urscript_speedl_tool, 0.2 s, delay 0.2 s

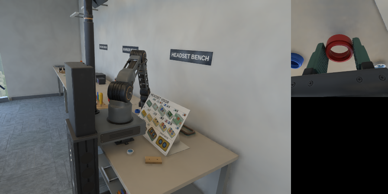R 14 552 1356, 0 100 0, 2 0 -100, 49. Base. Camera 610, 1 29 96, 100 -5 0

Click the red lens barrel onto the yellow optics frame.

speedl(in_tool([0.000, 0.000, 0.000, 0.00, 0.00, 0.00]), a=5)
rq_move(149)
set_base([-0.254, 0.000, 0.00])
